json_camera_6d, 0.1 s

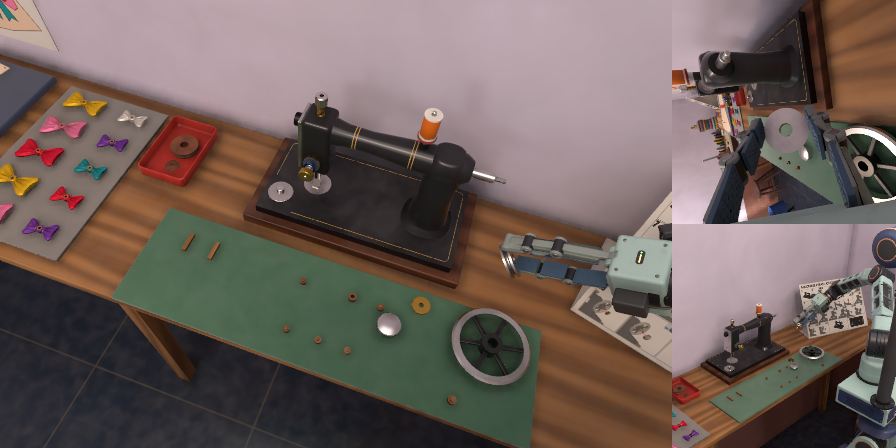R 280 47 697, -72 -12 68, 53 54 66, 53. Base. Camera 750, 6 -54 -84
{"arm": {"position": [0.280, 0.047, 0.697], "rotation": [0.448, -0.835, 0.320, 0.530, 0.536, 0.657], "gripper": 0.053}, "base": [0.000, 0.000, 0.000]}

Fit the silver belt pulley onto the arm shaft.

{"arm": {"position": [0.289, 0.028, 0.701], "rotation": [0.544, -0.741, 0.394, 0.407, 0.643, 0.649], "gripper": 0.043}, "base": [0.000, 0.000, 0.000]}
